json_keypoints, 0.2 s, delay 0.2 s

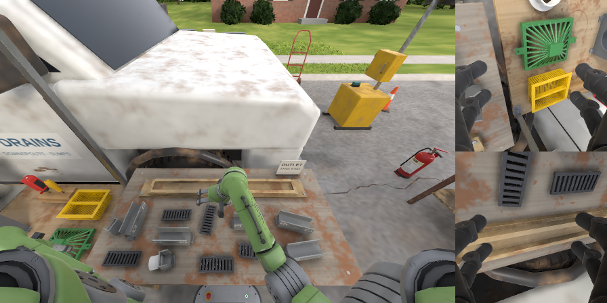R 441 73 1017, 21 38 -90, -13 92 36, 96, tips 18 -56 146, 18 56 146, -18 56 146, -18 -56 146. L 238 638 1031, 15 42 -89, 5 90 43, 95, tips 18 56 146, 18 -56 147, -18 -56 147, -18 56 147. Base. Head 0 45. Camera 113 2 1657, 71 0 -71, 0 -100 0
{"right": {"points": [416.1, 27.7, 1125.0, 448.6, 19.7, 996.1, 434.1, 126.7, 1037.7], "thumb": [18.4, -55.8, 146.4], "index": [18.4, 56.0, 146.4], "middle": [-18.4, 56.0, 146.4], "ring": [-18.4, -55.9, 146.4]}, "left": {"points": [219.2, 587.6, 1138.3, 240.2, 690.3, 1056.2, 234.8, 586.5, 1006.0], "thumb": [18.4, 55.7, 146.5], "index": [18.4, -55.8, 146.8], "middle": [-18.4, -55.8, 146.8], "ring": [-18.4, 55.8, 146.8]}, "base": [0.0, 0.0, 0.000], "head": [-0.001, 0.786]}

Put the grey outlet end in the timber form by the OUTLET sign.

{"right": {"points": [382.4, 84.3, 1109.3, 430.8, 94.1, 985.6, 362.9, 181.0, 1019.8], "thumb": [18.4, -55.8, 147.2], "index": [18.4, 56.0, 146.3], "middle": [-18.4, 56.0, 146.3], "ring": [-18.4, -56.4, 146.5]}, "left": {"points": [219.1, 587.4, 1138.3, 240.2, 690.2, 1056.3, 234.8, 586.3, 1006.1], "thumb": [18.4, 55.8, 146.4], "index": [18.4, -56.1, 146.8], "middle": [-18.4, -56.1, 146.8], "ring": [-18.4, 56.1, 146.8]}, "base": [-0.2, 0.0, 0.000], "head": [0.001, 0.785]}
